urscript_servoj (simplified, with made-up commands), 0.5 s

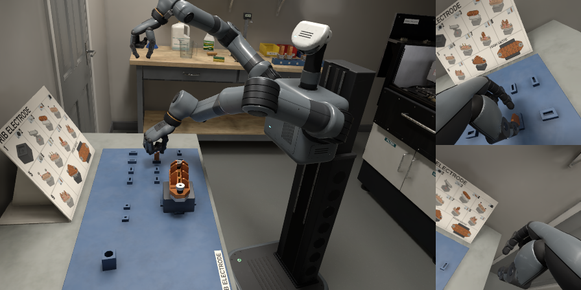R joints 126 85 -95 100 93 -85 56, 591 -304 376, 0 0 -100, 95 -31 0, 11, tips 17 27 123, 25 66 125, 6 44 75, -13 40 66. L joints 111 30 -104 100 74 -59 110, 574 -117 60, -8 -13 -99, -99 -10 9, 12, tips 17 -26 124, 25 -66 125, 6 -44 75, -13 -40 67. Torso joints 581. Base. Camera 771 948 650, -34 -82 -45, -94 34 9
right: servoj([2.2045, 1.4897, -1.6546, 1.7472, 1.6222, -1.4798, 0.9825])
right: rq_move(225)
right: set_thumb([0.017, 0.027, 0.123])
right: set_index([0.025, 0.066, 0.125])
right: set_middle([0.006, 0.044, 0.075])
right: set_ring([-0.013, 0.040, 0.066])
left: servoj([1.9360, 0.5231, -1.8184, 1.7444, 1.2903, -1.0318, 1.9114])
left: rq_move(222)
left: set_thumb([0.017, -0.026, 0.124])
left: set_index([0.025, -0.066, 0.125])
left: set_middle([0.006, -0.044, 0.075])
left: set_ring([-0.013, -0.040, 0.067])
set_torso([0.581])
set_base([0.000, 0.000, 0.0000])

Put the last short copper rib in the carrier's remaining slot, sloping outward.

right: servoj([2.2039, 1.4891, -1.6549, 1.7460, 1.6222, -1.4792, 0.9820])
right: rq_move(223)
right: set_index([0.025, 0.066, 0.124])
left: servoj([1.9125, 0.5165, -1.8313, 1.7442, 1.2546, -1.0150, 1.9356])
left: rq_move(245)
left: set_thumb([0.018, -0.030, 0.124])
left: set_index([0.024, -0.060, 0.125])
left: set_ring([-0.013, -0.041, 0.067])
set_base([0.000, 0.000, 0.0001])
